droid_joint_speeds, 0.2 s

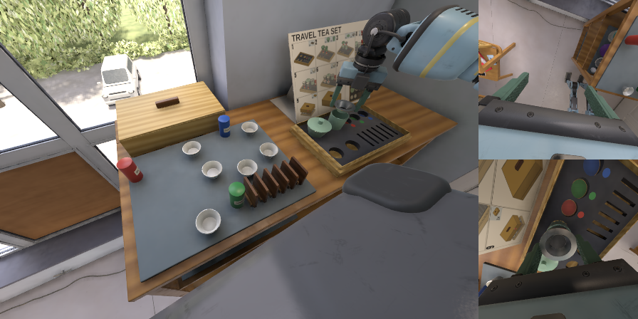R joints 146 81 -113 84 -87 93 -124, 456 -594 110, -1 -1 -100, -80 -60 1, 65. L joints 9 125 38 101 125 -94 30, 445 380 293, 0 0 -100, 0 -100 0, 110. Torso joints 365. Base. Head -30 51. Camera 195 -38 441, 55 -32 -78, -50 -87 0

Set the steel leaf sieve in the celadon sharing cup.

[-0.07, 0.01, -0.01, 0.00, 0.00, -0.08, 0.00, 0.50, 0.00, 0.00, 0.00, 0.00, 0.00, 0.00, 0.00, 0.00, 0.000, 0.000, 0.000, 0.00, 0.00, 0.00]
